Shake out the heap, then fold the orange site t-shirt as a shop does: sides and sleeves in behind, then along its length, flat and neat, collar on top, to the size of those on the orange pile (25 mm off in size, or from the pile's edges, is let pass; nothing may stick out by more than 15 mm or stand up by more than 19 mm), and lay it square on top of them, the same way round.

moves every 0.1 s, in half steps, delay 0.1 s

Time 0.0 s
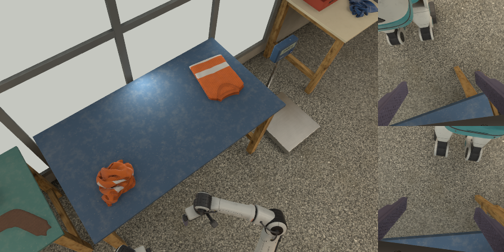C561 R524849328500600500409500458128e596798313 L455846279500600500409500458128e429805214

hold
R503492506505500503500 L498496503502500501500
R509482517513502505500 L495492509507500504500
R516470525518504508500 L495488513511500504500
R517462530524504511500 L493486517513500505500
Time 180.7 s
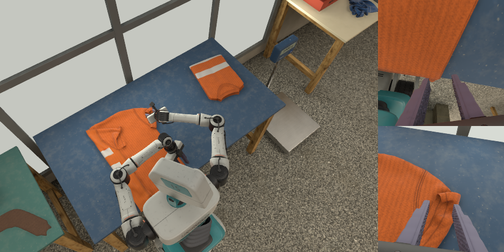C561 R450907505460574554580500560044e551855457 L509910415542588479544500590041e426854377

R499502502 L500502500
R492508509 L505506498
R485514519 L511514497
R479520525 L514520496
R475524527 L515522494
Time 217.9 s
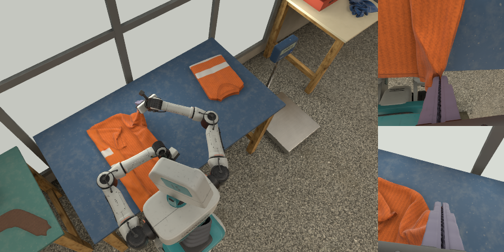C561 R435879506449571549569501572002e543845457 L499905404537592486561488578002e414849371

R545522534 L517506514497494498500
R540524531499504497500 L516506512496494500500
R538526530498506499500 L515508511496496500500
R534528528500506500500 L512510511497496498500
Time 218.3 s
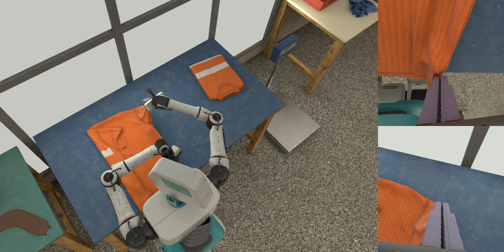C561 R445884514451572550572501570002e549848457 L503906407538591485557490581002e418850373

R531532527500504500500 L510510510497494498500
R529534526499504497500 L511510509497494501500
R527536525 L511510509497496501500
R527540522500504500500 L509512508497496501500
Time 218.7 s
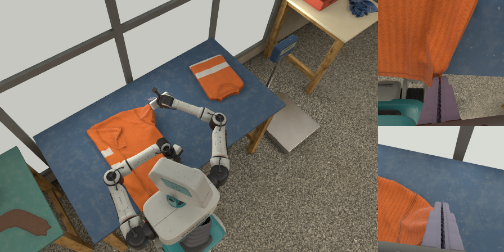C561 R451891519453572551574500568002e553851457 L506908409539591484555492583002e420851374

R525542521500504500500 L508512507497496498500
R521542519 L508510507497496498500
R519540520500504500500 L506510506497496501500
R518540517498504499500e508508498 L507510504497496501500
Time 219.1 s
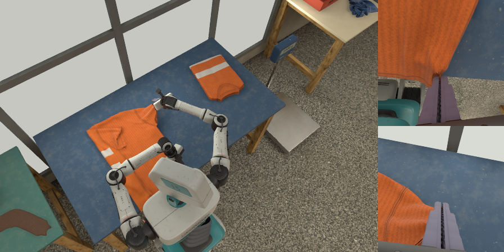C561 R457900524454572552575500566002e555855457 L507911410540590482552494585002e422853375

R515538513 L505510503
R514534512500502500500 L504510505498496499500
R512532511500504500500 L504508505
R507520508
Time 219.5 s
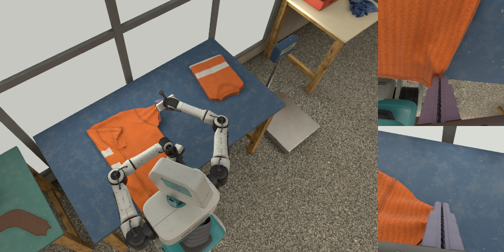C561 R460908527456573552577501564002e556857457 L509913411541590482550495587002e423854376

L500502500
hold
hold
hold
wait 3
